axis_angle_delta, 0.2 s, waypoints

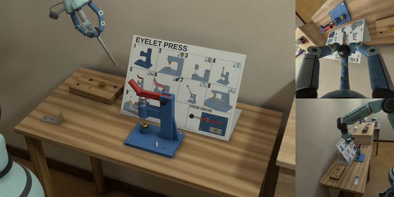R 456 -145 1132, -8 -52 -85, 90 34 -28, 24, tips 0 -21 146, 17 10 146, -17 10 146. Base. Camera -668 -692 1748, 77 26 -59, 29 -96 -4

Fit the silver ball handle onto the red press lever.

position: -3.8 -2.4 0.3; rotation: -0.70 0.47 0.54 9.0; gripper: 0.9; thumb: 0.0 1.4 -0.7; index: -2.0 -1.1 -1.1; middle: 1.9 -1.1 -1.1
